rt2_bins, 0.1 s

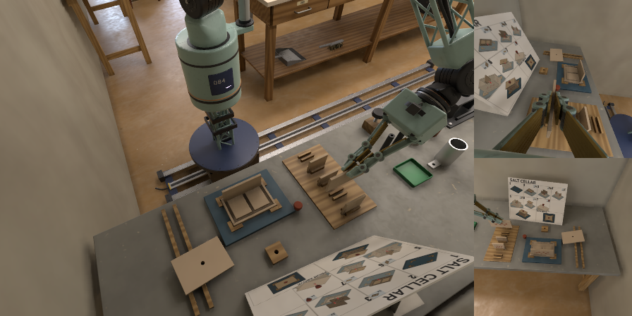R 870 104 958, 1 -77 -64, -100 0 -1, 7. Camera 1120 -336 1575, -57 21 -79, 43 90 -7

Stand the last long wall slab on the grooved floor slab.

0 128 127 129 128 128 131 255
